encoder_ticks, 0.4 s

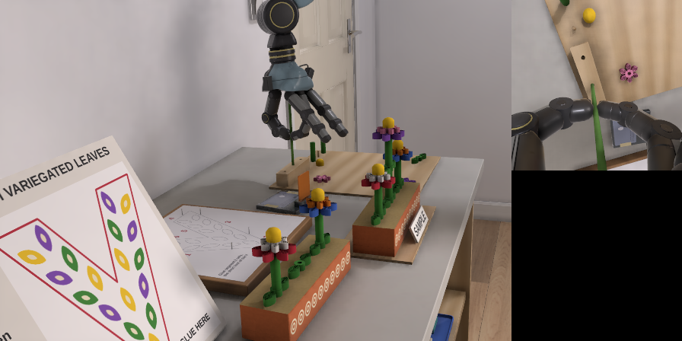R joints 16 55 39 95 -39 49 -123, 734 140 102, -8 3 -100, -95 30 9, 2, tips 0 -16 158, 30 124 157, 0 10 161, -30 124 157. Torso joints 579. Camera 167 1375 442, 46 -84 -29, -89 -46 -7
2227,2676,2487,3134,1600,2600,650,2,0,-16,158,30,124,157,0,10,161,-30,124,157,579

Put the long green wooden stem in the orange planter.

2234,2656,2500,3136,1614,2619,643,0,0,-10,154,30,115,165,0,-1,154,-30,115,165,579
